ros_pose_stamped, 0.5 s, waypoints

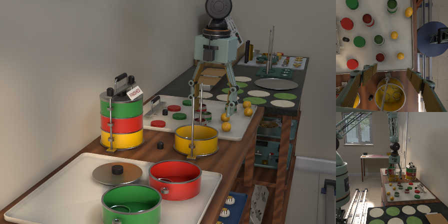R 591 198 99, 1 1 -100, -98 20 0, 113. Camera 265 1656 573, 30 -90 -31, -95 -32 2
pose: {position: {x: 0.5906, y: 0.1979, z: 0.0991}, orientation: {x: -0.634, y: 0.773, z: 0.002, w: 0.006}}
gripper: {position: 0.1127}

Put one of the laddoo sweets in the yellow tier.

pose: {position: {x: 0.5491, y: 0.1602, z: 0.0836}, orientation: {x: -0.609, y: 0.793, z: -0.001, w: -0.001}}
gripper: {position: 0.0479}
